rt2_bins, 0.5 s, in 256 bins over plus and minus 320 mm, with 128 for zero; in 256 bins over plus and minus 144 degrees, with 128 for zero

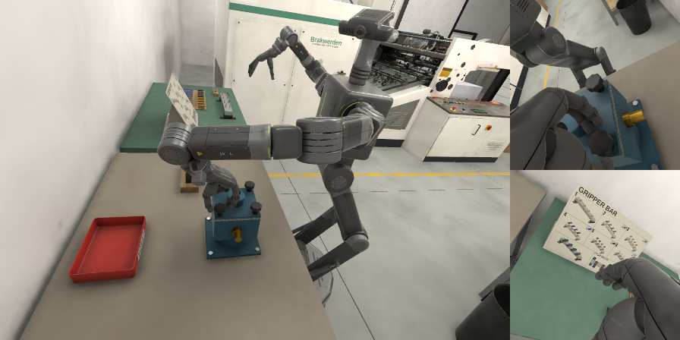R 332 -385 365, 0 0 -100, 100 0 0, 96, tips 15 -12 123, 21 106 124, 4 106 125, -13 107 122, -28 104 102. L 420 438 184, 0 0 -100, 88 47 0, 39, tips 15 -20 124, 24 -74 125, 6 -74 125, -10 -40 66, -21 -39 60. Base. Camera 373 945 641, -5 -84 -54, -99 -2 13

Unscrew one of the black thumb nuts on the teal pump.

0 128 128 128 128 128 128 0 128 128 128 128 128 128 128 128 128 128 128 128 128 128 128 128 128 128 128 128 128 180 128 126 128 128 131 128 128 130 128 128 128 128 128 128 128 128 128 128
